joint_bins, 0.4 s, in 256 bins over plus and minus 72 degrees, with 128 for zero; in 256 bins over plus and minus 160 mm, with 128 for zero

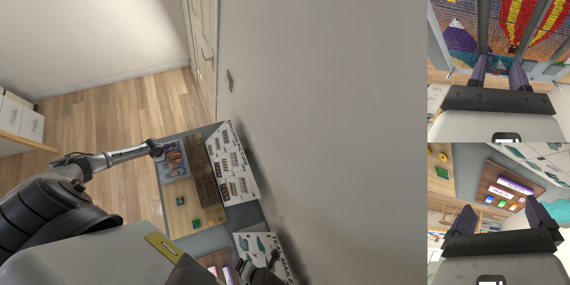R joints -48 -5 0 142 0 -106 1, 74 -211 1077, -20 7 -98, -7 -100 -6, 94. L joints -10 47 -32 81 42 -51 -22, 255 441 864, 0 0 -100, -63 -77 0, 44. Torso joints 672. Base. Camera 207 31 1795, 30 20 -93, 56 -83 0

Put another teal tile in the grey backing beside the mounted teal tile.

128 128 128 128 128 128 128 255 128 127 128 127 127 129 128 94 128 128 128 128
